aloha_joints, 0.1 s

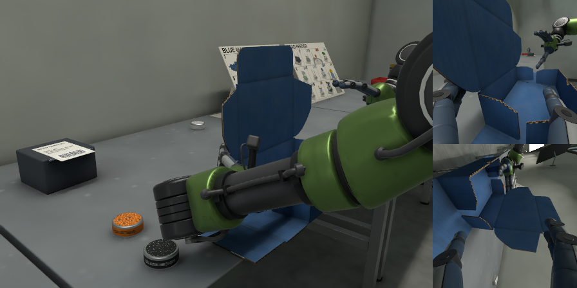R joints 29 4 94 38 -95 -88, 537 -246 135, 46 86 -21, 5 21 98, 126, tips 0 -75 146, 12 74 147, -12 74 147. L joints 6 23 40 76 -106 -36, 577 37 84, 42 -91 1, -90 -42 -13, 126, tips 0 75 146, 12 -72 147, -12 -74 146. Torso joints 628. Base. Camera 238 573 317, 61 -73 -30, -77 -64 1
[0.104, 0.402, 0.700, 1.326, -1.854, -0.626, 1.00, 0.000, 0.075, 0.146, 0.012, -0.072, 0.147, -0.012, -0.074, 0.146, 0.515, 0.076, 1.639, 0.666, -1.661, -1.541, 1.00, 0.000, -0.075, 0.146, 0.012, 0.074, 0.147, -0.012, 0.074, 0.147, 0.628, 0.000, 0.000, 0.000]

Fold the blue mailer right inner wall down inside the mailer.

[0.103, 0.416, 0.648, 1.315, -1.832, -0.716, 1.00, 0.000, 0.074, 0.145, 0.012, -0.072, 0.147, -0.012, -0.073, 0.147, 0.490, 0.190, 1.447, 0.691, -1.570, -1.904, 1.00, 0.000, -0.075, 0.146, 0.012, 0.073, 0.147, -0.012, 0.074, 0.147, 0.627, 0.000, 0.000, 0.000]
